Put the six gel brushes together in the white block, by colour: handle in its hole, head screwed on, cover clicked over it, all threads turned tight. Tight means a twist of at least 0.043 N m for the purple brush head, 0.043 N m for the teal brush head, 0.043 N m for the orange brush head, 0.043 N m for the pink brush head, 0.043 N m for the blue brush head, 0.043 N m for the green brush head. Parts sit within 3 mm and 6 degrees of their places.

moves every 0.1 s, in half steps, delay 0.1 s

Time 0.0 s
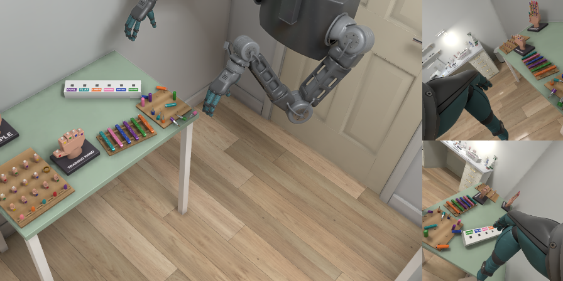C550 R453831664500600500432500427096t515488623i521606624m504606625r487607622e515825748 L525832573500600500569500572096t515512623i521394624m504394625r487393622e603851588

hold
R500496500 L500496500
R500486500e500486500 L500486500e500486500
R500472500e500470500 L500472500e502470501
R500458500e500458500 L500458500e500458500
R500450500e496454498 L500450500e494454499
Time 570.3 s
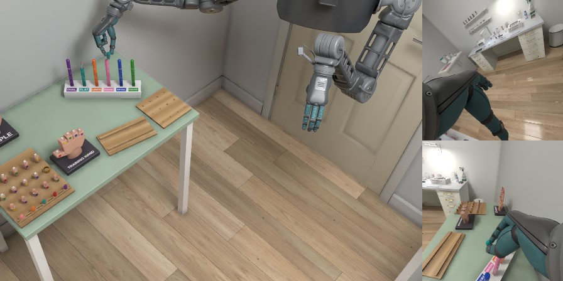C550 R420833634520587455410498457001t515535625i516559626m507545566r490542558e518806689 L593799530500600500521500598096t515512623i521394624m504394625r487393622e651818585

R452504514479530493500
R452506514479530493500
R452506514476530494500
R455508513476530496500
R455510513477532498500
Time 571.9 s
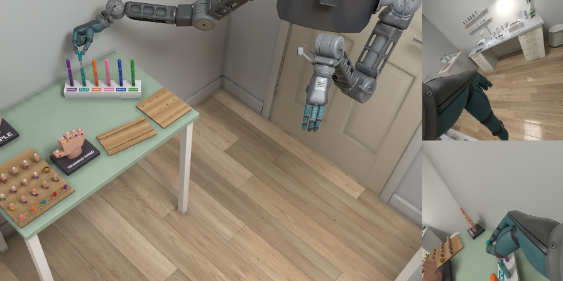C550 R393840639488556418401499514001t515535625i516559626m507545566r490542558e513813672 L593799530500600500521500598096t515512623i521394624m504394625r487393622e651818585

R500502500504500502500
R500502500505500502500
R501506498
R503508499
R500510500
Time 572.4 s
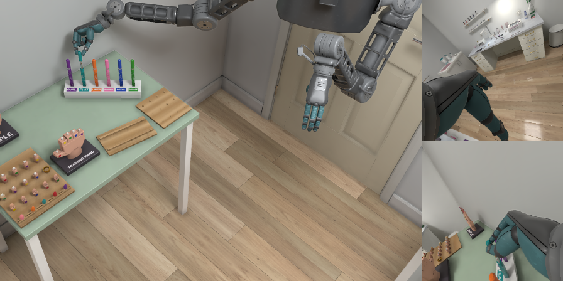C550 R393841639487558419401497514001t515535625i516559626m507545566r490542558e513813672 L593799530500600500521500598096t515512623i521394624m504394625r487393622e651818585

R500510500
R500512500
R500514500
R500518500
R500520500
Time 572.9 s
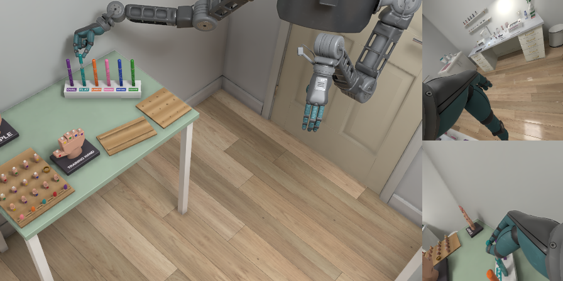C550 R393844639487558419401497514001t515535625i516559626m507545566r490542558e513814671 L593799530500600500521500598096t515512623i521394624m504394625r487393622e651818585

R500522500
R500520500
R500516500
R500512500
R500508500
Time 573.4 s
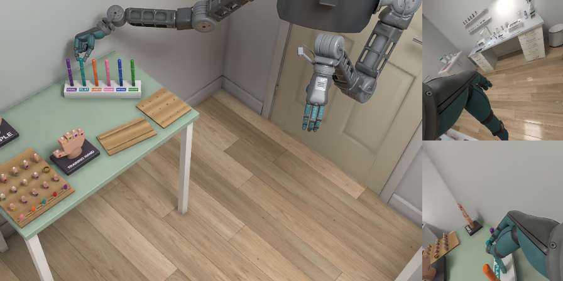C550 R393849639487558419401497514001t515535625i516559626m507545566r490542558e513814670 L593799530500600500521500598096t515512623i521394624m504394625r487393622e651818585

R500506500
R500504500
hold
hold
R500500500500502500500t500504499i500497499
Rt499500500i500499500
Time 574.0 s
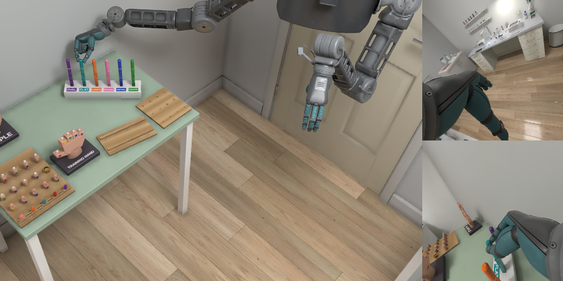C550 R393850639487558419401497514001t515535625i516559626m507545566r490542558e513814669 L593799530500600500521500598096t515512623i521394624m504394625r487393622e651818585

Rt500498500i500502500
R500498500502500501500t500496500i499504500
R501496498514500497500t500493500i499508499m500500502r500499502
R500492496529502493500i499506499m499501503r500499505
R498488495536504492500t500497499i500503499m499499506r500499505
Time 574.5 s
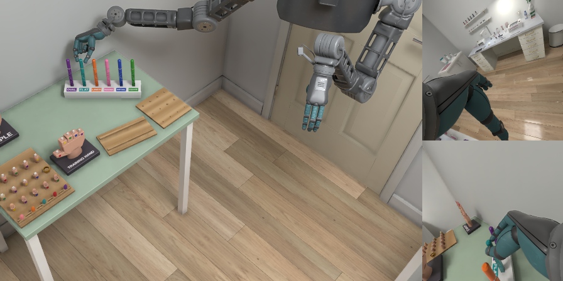C550 R393850639487563423401497515009t515530625i515564626m507545567r490542559e513814670 L594799530500600500521500598096t515512623i521394624m504394625r487393622e651818585

R496488494536506492500r500499505
R499490493537506490500t500501500i500499500m500500503r500499504
R499488493537506490500m500500502
R497488492535506489500m500500502
R496490494536506487500
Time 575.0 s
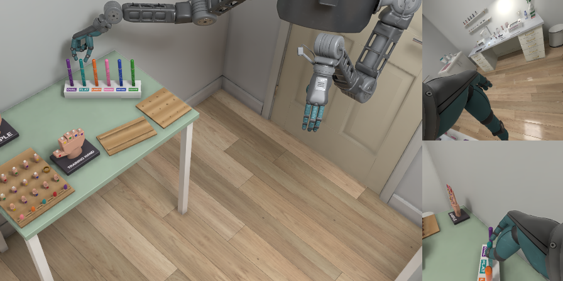C550 R393848638490585449402500519011t515529625i515566625m506544572r490540566e512811675 L593799530500600500521500598096t515512623i521394624m504394625r487393622e651818585

R496490494536506487500m500500502e468474503
R497490492534506487500m500500501
R499492493535506485500
R497492492535508485500
R495492491535508485500
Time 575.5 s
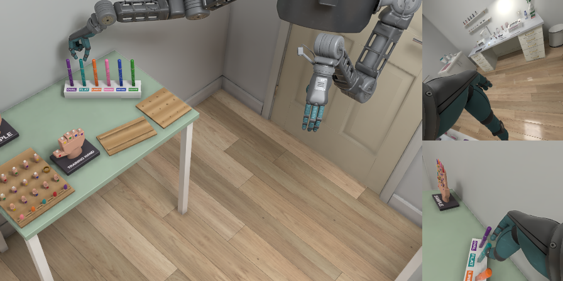C550 R392846638499598479403505526011t515529625i515565625m506544574r490540566e504805675 L593799530500600500521500598096t515512623i521394624m504394625r487393622e651818585

R494492493532506486500
R482494501520504489500
R473496508
R479502508
R492508503
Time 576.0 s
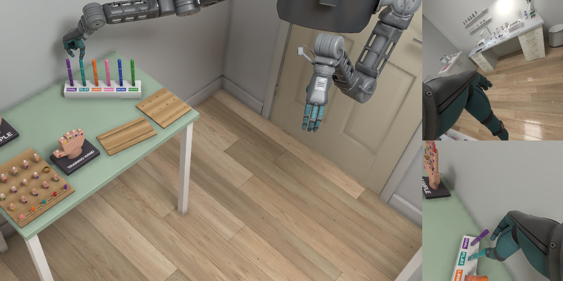C550 R388844639507600497405507531011t515529625i515565625m506544574r490540566e494797669 L593799530500600500521500598096t515512623i521394624m504394625r487393622e651818585

R502512501
R504514502
R507520503
R509528504t500499500
R511534505
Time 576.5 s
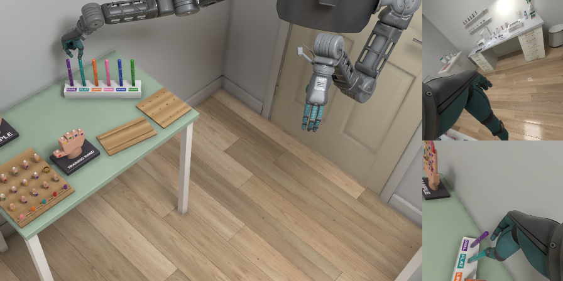C550 R388845638506600496405507531010t515530624i515565625m506544574r490540566e493797668 L593799530499600500521500598096t515512623i521394624m504394625r487393622e651818585

R515538506503502497500
R518542508
R518544508t499498501
Rt499497501
hold
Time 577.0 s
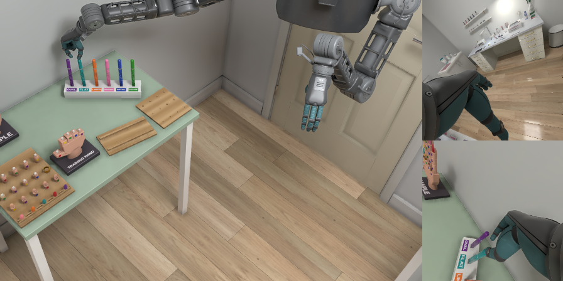C550 R387846638506600496405507531009t516531623i515565625m506544574r490540566e493797668 L593799530499600500521500598096t515512623i521394624m504394625r487393622e651818585

R520544509t499496502
hold
R518542508t499495502
R517534505503500499500
R515524505
R512512503502500501500t498495502
R506502501
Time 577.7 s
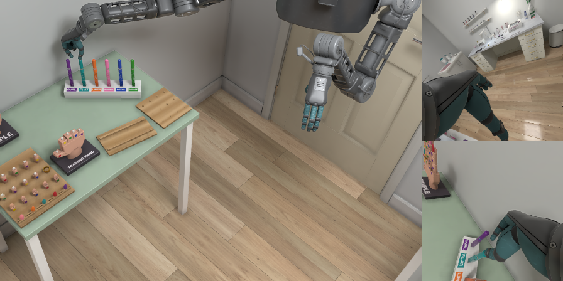C550 R388845639507600496405508531012t515528625i515565625m506544574r490540566e493797668 L593799530500600500521500598096t515512623i521394624m504394625r487393622e651818585

R503496499t499498501
R503494499
R515496496t500502499
R525504493504500502500t501503499
R523516493t501503499
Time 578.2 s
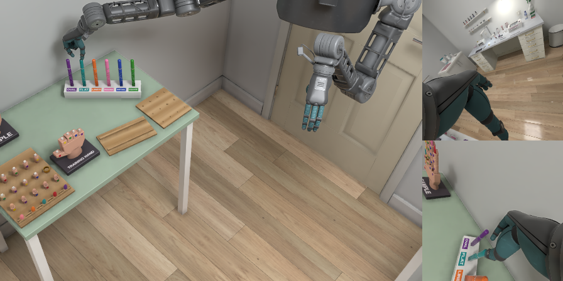C550 R390844638507600497405507531013t514526625i515565625m506544574r490540566e494798668 L593798530500600500521500598096t515512623i521394624m504394625r487393622e651818585

R511524496
R503524499e502502501
R500518500e499498502
R500510500
hold
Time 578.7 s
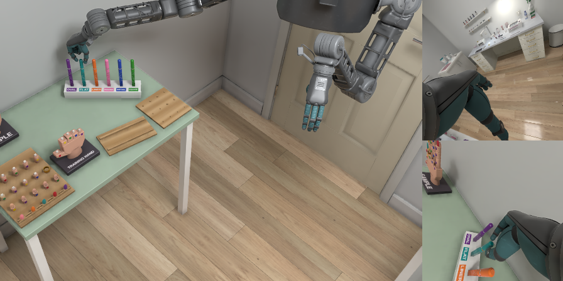C550 R392849637506600498405507531011t515528625i515565625m506544574r490540566e496799670 L593799531500600500521500598096t515512623i521394624m504394625r487393622e651818585

hold
hold
Rt500506500i500495500
hold
Rt500506500i501495500
Rt500506500i501494500
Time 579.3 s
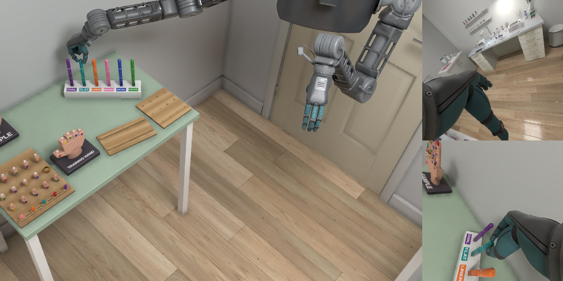C550 R392850637506600498405507531005t515533625i515561626m506544574r490540566e496799670 L593799530500600500521500598096t515512623i521394624m504394625r487393622e651818585

Rt500506500
Rt500504499i500497499
Rt501508497i501493497m500500498r500500498
Rt501512495i502489495m500500497r500500497
R500498500
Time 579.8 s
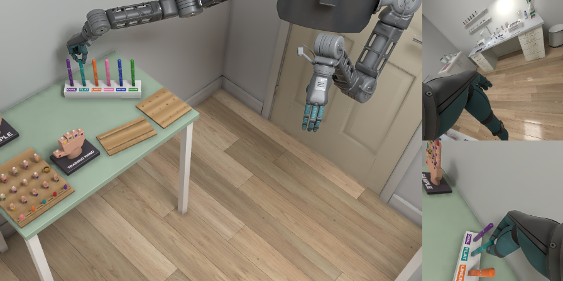C550 R392850637506600498405507531001t515535625i516560625m506544573r490540565e496799670 L593799530500600500521500598096t515512623i521394624m504394625r487393622e651818585

R500490500t501512496i502488496m500500497r500500497
R498484499m500500497r500500497
R498480499m500500497
R500484500m500500497r500500497
R500490500
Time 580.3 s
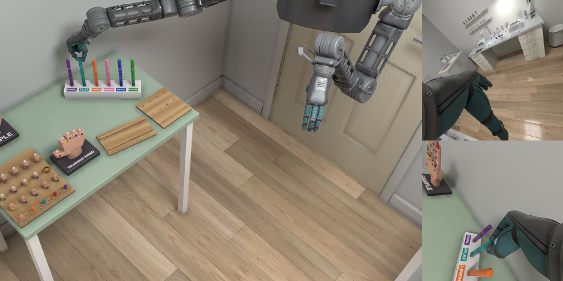C550 R392847637506600498405506531001t515536624i516559625m506544569r490540561e496799670 L593799530500600500521500598096t515512623i521394624m504394625r487393622e651818585

Rm500500497r500501497
hold
hold
R500510500m500500497r500501499
R500518500
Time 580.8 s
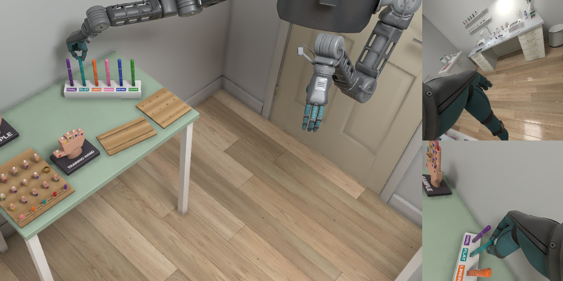C550 R392846637506600498405506531001t515536624i516559625m507544565r490541557e496799670 L593799530500600500521500598096t515512623i521394624m504394625r487393622e651818585

R502520501
R500514500m500501499r500501499
R500508500
R500504500
hold
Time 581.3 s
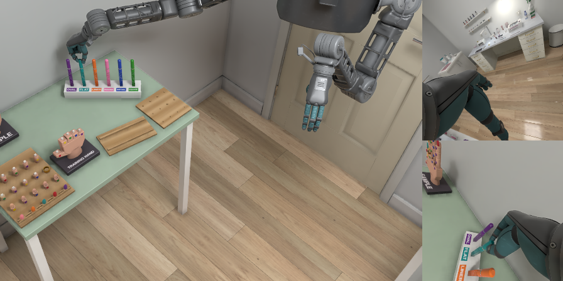C550 R392850637506600498405506531001t515536624i516559625m507545563r490543556e496800669 L593799530500600500521500598096t515512623i521394624m504394625r487393622e651818585

hold
Rt501511497i501490497
R500500500500502500500t501505499i501495499
Rt500499500i500501500
R500496500500498500500t500497500i500502500
R500484500t500495500i500504500
R500468500i500504500
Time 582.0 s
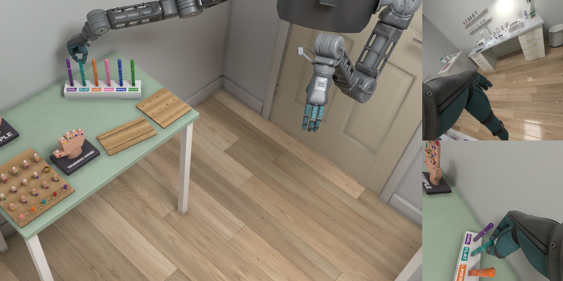C550 R392850637506600498405507531004t515534625i516561626m507545563r490543556e496800669 L593799530500600500521500598096t515512623i521394624m504394625r487393622e651818585

R498450499t500496500i500502500m500500502r500499502
R498436499i499501500r500499505
R498426499m500497505r500499505
R500426500m500499508r500499506
R500440500m500499505r500499505
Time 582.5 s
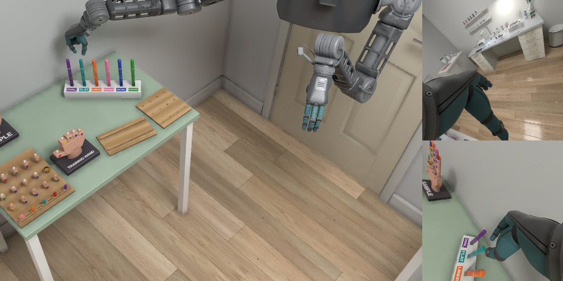C550 R392836637506600498405506531010t515529625i515564626m507544565r490542560e495797671 L593799530500600500521500598096t515512623i521394624m504394625r487393622e651818585

R500458500m500500503r500499504
R500478500m500500502r500499503
R500492500m500499503
Rm499500502
Rm499500502
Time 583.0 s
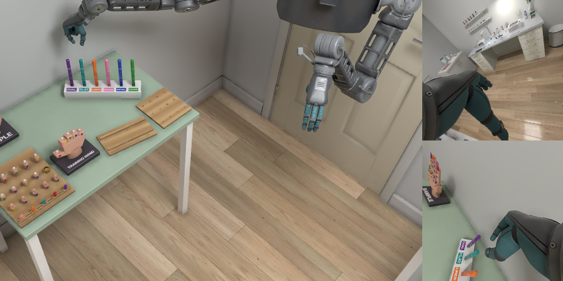C550 R392827637506600498405506531010t515529625i515564626m507543572r490540566e493795671 L593799530500600500521500598096t515512623i521394624m504394625r487393622e651818585

hold
Rm500501502
Rm500501501
hold
hold
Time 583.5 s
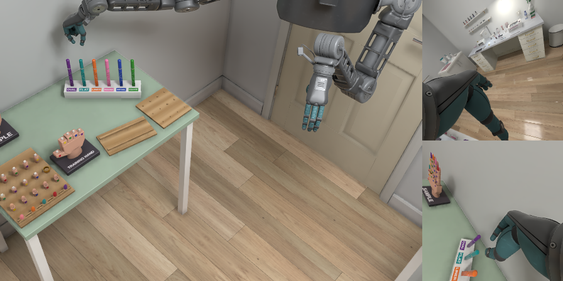C550 R392827637506600498405506531010t515529625i515564626m506543574r490540566e493795671 L593799530500600500521500598096t515512623i521394624m504394625r487393622e651818585

hold
hold
hold
hold
hold
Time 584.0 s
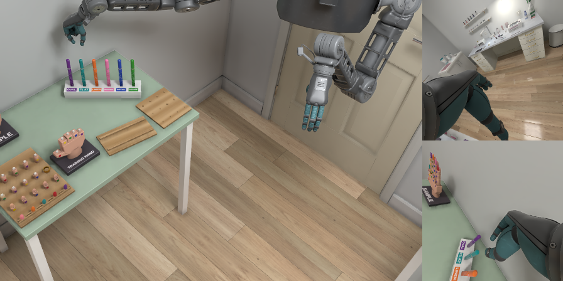C550 R392827637506600498405506531010t515529625i515564626m506543574r490540566e493795671 L593799530500600500521500598096t515512623i521394624m504394625r487393622e651818585

done
